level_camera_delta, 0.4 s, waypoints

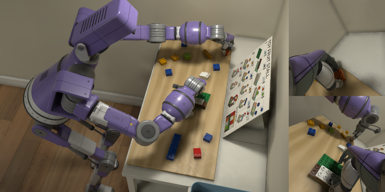R 168 1448 1128, 0 100 0, 36 0 93, 29, tips 17 16 107, 16 77 108, 7 44 74, -10 40 65. L 357 1465 1433, -1 100 0, -63 0 -78, 25, tips 15 -26 124, 24 -67 126, 6 -67 125, -10 -42 56. Base. Camera 1498, -4 79 62, 100 5 0

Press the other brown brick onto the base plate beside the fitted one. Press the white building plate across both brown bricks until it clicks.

R500529504500500500499t499501500i500500500m500500500r500500500 L500500500500500500486t503466487i498519494m500517493r500500500
